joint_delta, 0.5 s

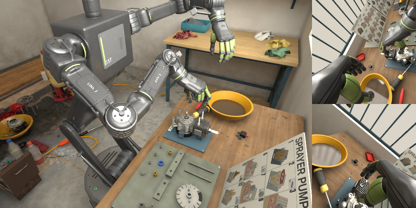R joints 64 16 -73 113 27 -94 76, 466 41 984, 11 9 -99, 99 11 12, 42, tips 15 18 124, 24 75 126, 6 75 125, -10 40 66, -21 39 59. L joints 108 60 -93 105 102 -63 -1, 487 210 1121, 0 0 -100, -69 72 0, 57, tips 15 -11 124, 21 -83 126, 4 -83 125, -13 -84 122, -28 -86 109. Torso joints 453. Base. Camera 627 -635 1476, -37 71 -60, 89 45 -2

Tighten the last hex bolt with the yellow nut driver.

R517238389188508356793501t500500500i500499500m500499500r500500500l499500499 L476511524397577458311501t500500500i500499500m500500500r500500500 B500500500
